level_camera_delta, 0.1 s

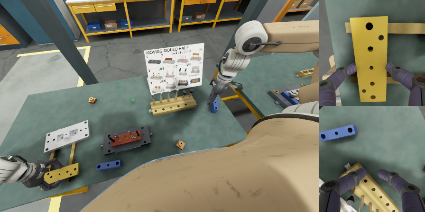R 271 460 349, 0 100 0, -43 0 -90, 18, tips 0 -18 146, 0 17 147. L -475 605 17, 0 100 0, -30 0 95, 46, tips 0 31 145, 0 -32 146. Base. Head -24 56. Camera 632, 0 83 56, 100 0 0

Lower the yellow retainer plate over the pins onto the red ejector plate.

R500500500500500500499t500500500i500500500 L499484501500500500485t500465485i500550474 B500500500
